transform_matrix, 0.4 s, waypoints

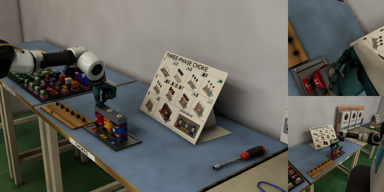R 413 -568 102, -1 0 -100, 97 25 -1, 0, tips 18 35 106, 19 56 108, 7 44 70, -10 40 61, -21 39 56. Base. Camera -654 -1461 663, 78 51 -35, 54 -84 -1
matrix: -0.245 0.969 -0.011 0.413 0.969 0.245 0.000 -0.568 0.003 -0.010 -1.000 0.102; gripper: 0.000; thumb: 0.018 0.035 0.106; index: 0.019 0.056 0.108; middle: 0.007 0.044 0.070; ring: -0.010 0.040 0.061; little: -0.021 0.039 0.056
base: 0.000 0.000 0.000

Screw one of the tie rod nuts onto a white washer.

matrix: 0.274 0.962 0.000 0.411 0.962 -0.274 -0.004 -0.569 -0.003 0.001 -1.000 0.102; thumb: 0.019 0.039 0.104; index: 0.020 0.051 0.105; middle: 0.007 0.044 0.066; ring: -0.010 0.042 0.057; little: -0.021 0.041 0.052
